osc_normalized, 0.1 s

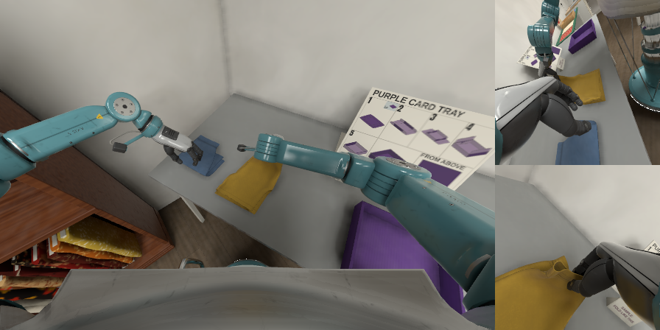R 529 -99 89, 10 -5 -99, 88 -46 12, 0, tips 14 33 124, 20 49 125, 5 48 126. L 452 203 154, 0 0 -100, 3 100 0, 35, tips 15 -22 125, 21 -72 126, 4 -72 125. Base. Head 0 55. Camera 124 0 601, 57 0 -82, 0 -100 0

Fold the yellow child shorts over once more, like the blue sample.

[-0.031, 0.017, 0.028, -0.013, -0.023, -0.013, 1.00, 0.000, 0.000, 0.000, 0.000, 0.000, 0.000, 0.000, 0.000, 0.000, 0.000, 0.000, 0.000, 0.000, 0.000, 0.000, 0.27, 0.000, 0.000, 0.000, 0.000, 0.000, 0.000, 0.000, 0.000, 0.000, 0.000, 0.000, 0.000, 0.000, 0.000]
